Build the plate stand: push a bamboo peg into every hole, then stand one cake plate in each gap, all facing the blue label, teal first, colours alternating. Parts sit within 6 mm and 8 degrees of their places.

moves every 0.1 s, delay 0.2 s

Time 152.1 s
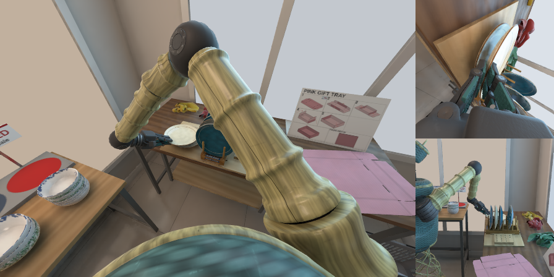C543 R444629389565554554542416534006e492515343 E489543

R498485505508506501500e508506508
R496475509512509503500e504500502
R494466512516512505500
R492456515520515507500
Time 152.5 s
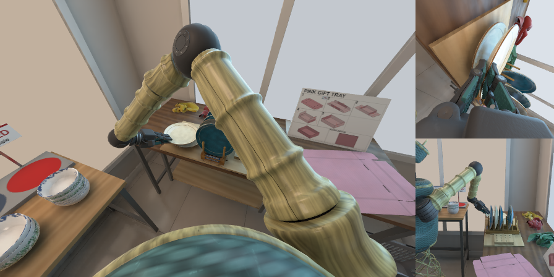C543 R444626390567552554544415527006e494516345 E489543

R492448519524517509500e492483485
R496446520525518509500e495485487
R501450519524518508500e494485485
R508454517525518508500e493482482
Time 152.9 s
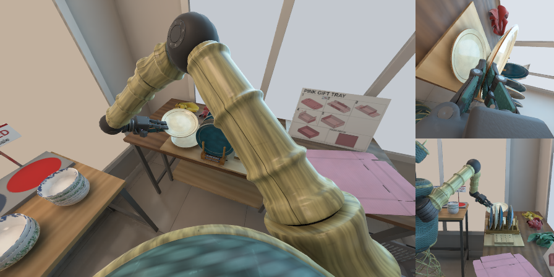C543 R441607397573545551557418491006e492511341 E489543

R515457515525518509500
R522459514525519509500
R527461514524519509500
R529462513524519508500e514484495
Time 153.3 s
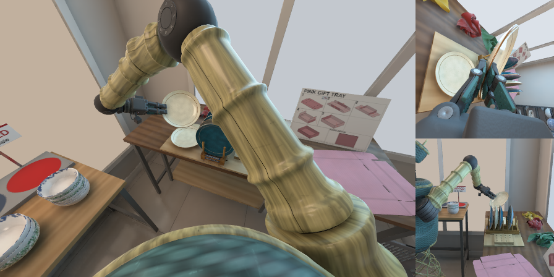C543 R444587404581539544559439446006e491503334 E489543

R529461511524518508500e516484497
R533463509525518508500e518481494
R539466506524519508500
R547479499521517508500
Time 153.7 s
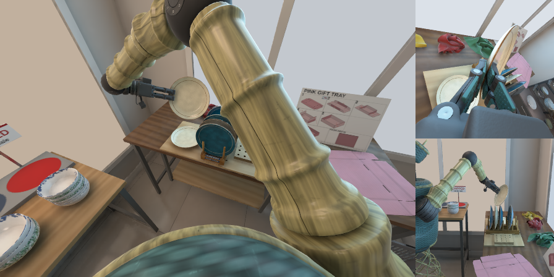C543 R457570410587537533544474414006e497495332 E489543

R553493494518514507500
R555504489515512505500e521475485
R552513487512510504500e510477480
R544524487509507502500
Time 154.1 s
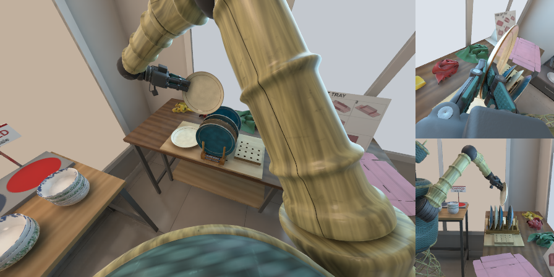C543 R477561410589540523521510403006e508484328 E489543

R535534488505505500500
R524543492e504508511
R513548495e500516517
R504548497e493520518
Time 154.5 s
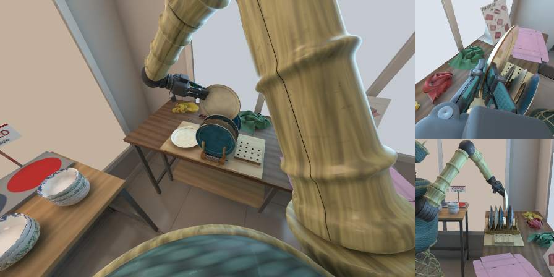C543 R497571405589542519509526404006e513478324 E489543

R500544499
R499536499
R499526499e495514511
R499513499e500508507
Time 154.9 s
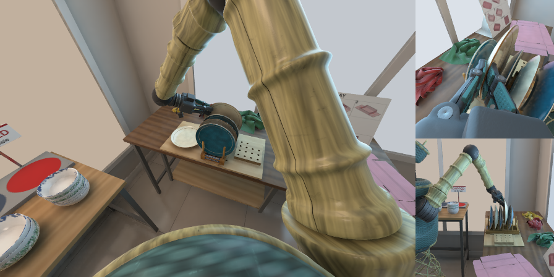C543 R501592404589541518508525404006e511486331 E489543

R500504499500500500500e500502501
R500499499e500499499
R500498499499500499500e499499499
Re498500500
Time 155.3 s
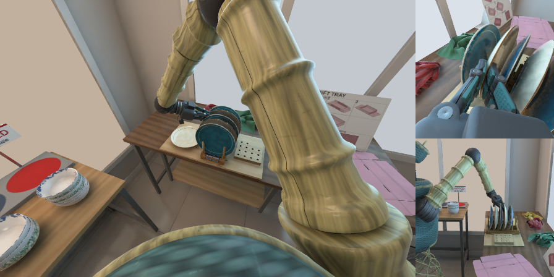C543 R501600404589542518508525404006e509490334 E489543

hold
R499499500
R498500501
R497502502
